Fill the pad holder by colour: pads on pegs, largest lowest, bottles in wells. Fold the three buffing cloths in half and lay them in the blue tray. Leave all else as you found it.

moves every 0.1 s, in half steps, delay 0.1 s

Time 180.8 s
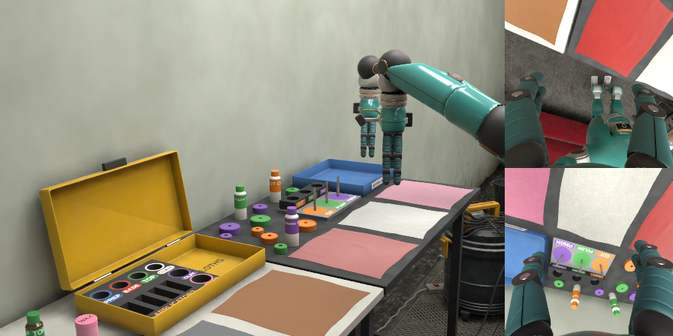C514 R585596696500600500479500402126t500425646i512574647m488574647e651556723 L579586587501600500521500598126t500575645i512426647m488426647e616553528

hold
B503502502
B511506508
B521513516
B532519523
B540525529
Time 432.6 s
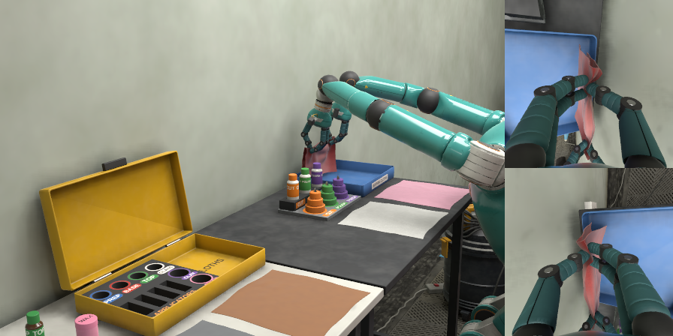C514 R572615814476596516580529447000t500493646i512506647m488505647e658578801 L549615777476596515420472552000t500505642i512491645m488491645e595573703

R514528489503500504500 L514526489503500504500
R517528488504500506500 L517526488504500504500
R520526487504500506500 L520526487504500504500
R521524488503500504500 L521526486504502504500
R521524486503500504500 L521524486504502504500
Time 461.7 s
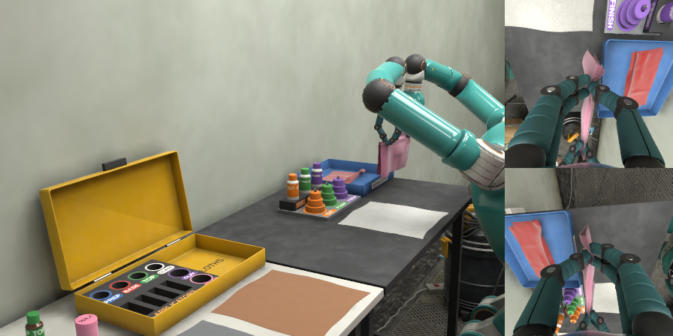C514 R632600775494600504583507445000t500496646i512507647m488507647e690566818 L607600739494600504417493555000t500507647i512494648m488494648e586554667

R450492533504498504500 L451494531502498505500
R450496533504500506500 L453496532504498504500
R450500533504500506500 L452500534504500504500
R452500534 L450502533504500506500
R452502534503500504500 L451502531
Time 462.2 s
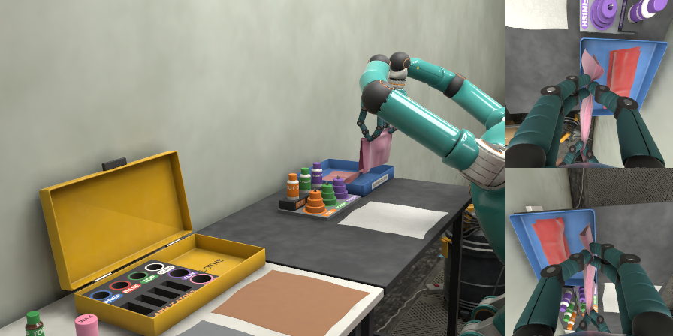C514 R618599784490599506583512445000t500496646i512507647m488507647e685567816 L594599748490599506417488554000t500507647i512494648m488494648e586556671

R450502533504500504500 L451502531503500504500
R450502533504500504500 L453502532503500504500
R450502533503500504500 L453502532503500504500
R450502533502500505500 L452502534504500506500
R449502535504500506500 L450502533
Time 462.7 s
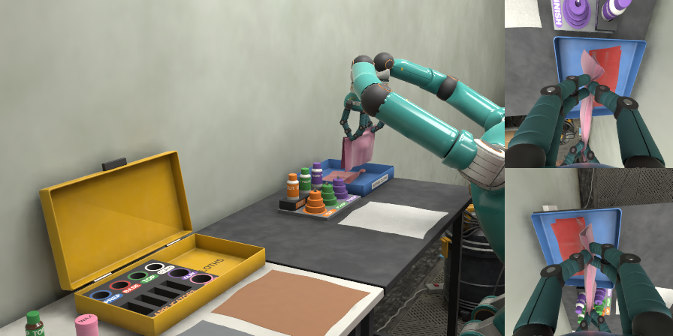C514 R604599793488599508583515446000t500496646i512507647m488507647e677568813 L580599756487599508417485554000t500507647i512494648m488494648e587559678

R451502536 L451502531503500504500
R452502534503500504500 L451502531503500504500
R450502533504500504500 L451502531504500506500
R450502533504500504500 L453502532
R450502533504500504500 L452502534503500504500
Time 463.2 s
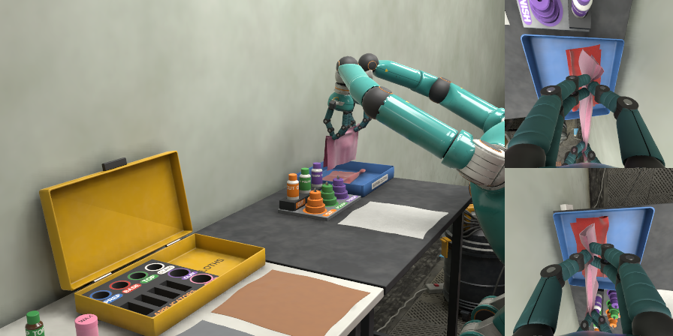C514 R591600802484598511582519446000t500496646i512507647m488507647e669569808 L567600765483598510418480554000t500507647i512494648m488494648e590562687

R452502534504500506500 L453502532504500504500
R453504532504500506500 L453504530504500506500
R459506529504500506500 L459508529504500506500
R462512526504500504500 L465514525504500506500
R470518521503500504500 L470518519
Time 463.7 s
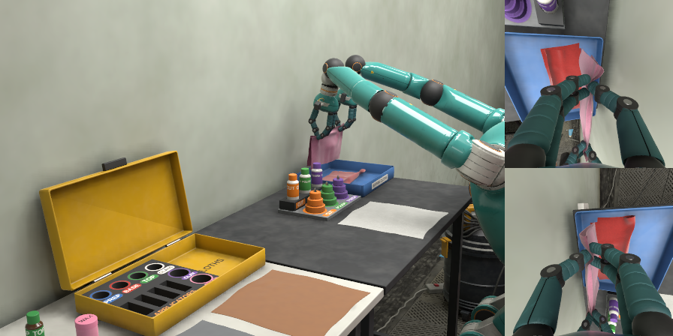C514 R578601811480597513581524447000t500496646i512507647m488507647e660570801 L555601773480597513419476553000t500507647i512495648m488494648e597567701

R478522513503500504500 L478522513503498504500
R488524510503500504500 L487522509503500504500
R493520505503500504500 L492518503503500504500
R496516503 L496516503
hold
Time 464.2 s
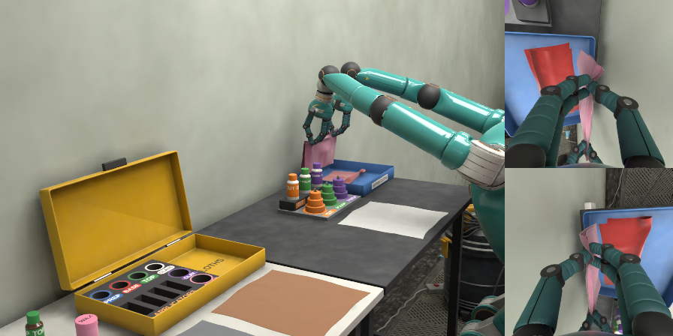C514 R574607813477596515581527448000t500496646i512507647m488507647e657573799 L550607776477596515420473553000t500507647i512495648m488494648e598571704

L500502500499500502500
hold
L500500500
R500500500
hold
hold
